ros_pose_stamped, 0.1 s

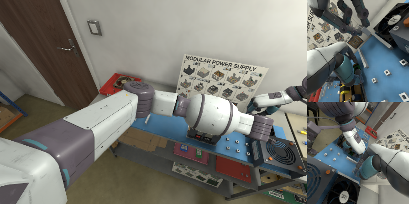R 644 -369 968, 0 1 -100, 8 100 1, 0, tips 22 45 153, 24 75 155, 9 56 79. L 609 -247 891, 10 28 -95, -99 9 -7, 15, tips 25 -32 134, 26 -80 136, 9 -54 84. Base. Head 14 48. Camera 140 20 1517, 64 16 -75, 25 -97 0
right_pose: {position: {x: 0.6443, y: -0.3694, z: 0.9677}, orientation: {x: -0.040, y: -0.999, z: -0.003, w: 0.002}}
right_gripper: {position: 0.0000}
right_thumb: {thumb_x: 0.0220, thumb_y: 0.0448, thumb_z: 0.1533}
right_index: {index_x: 0.0238, index_y: 0.0746, index_z: 0.1549}
right_middle: {middle_x: 0.0090, middle_y: 0.0558, middle_z: 0.0789}
left_pose: {position: {x: 0.6089, y: -0.2472, z: 0.8915}, orientation: {x: -0.669, y: 0.728, z: 0.073, w: 0.132}}
left_gripper: {position: 0.0146}
left_thumb: {thumb_x: 0.0246, thumb_y: -0.0322, thumb_z: 0.1338}
left_index: {index_x: 0.0259, index_y: -0.0801, index_z: 0.1356}
left_middle: {middle_x: 0.0089, middle_y: -0.0543, middle_z: 0.0844}
base: {forward: 0.0000, left: 0.0000, turn_left: 0.000}
head: {pan: 0.250, tilt: 0.843}

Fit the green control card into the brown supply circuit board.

right_pose: {position: {x: 0.6445, y: -0.3695, z: 0.9682}, orientation: {x: -0.040, y: -0.999, z: -0.004, w: 0.001}}
right_thumb: {thumb_x: 0.0230, thumb_y: 0.0526, thumb_z: 0.1512}
right_index: {index_x: 0.0248, index_y: 0.0676, index_z: 0.1529}
right_middle: {middle_x: 0.0090, middle_y: 0.0558, middle_z: 0.0791}
left_pose: {position: {x: 0.6091, y: -0.2473, z: 0.8977}, orientation: {x: -0.669, y: 0.728, z: 0.072, w: 0.133}}
left_gripper: {position: 0.0118}
left_thumb: {thumb_x: 0.0247, thumb_y: -0.0334, thumb_z: 0.1329}
left_index: {index_x: 0.0260, index_y: -0.0769, index_z: 0.1345}
left_middle: {middle_x: 0.0089, middle_y: -0.0545, middle_z: 0.0839}
base: {forward: 0.0000, left: -0.0001, turn_left: 0.000}
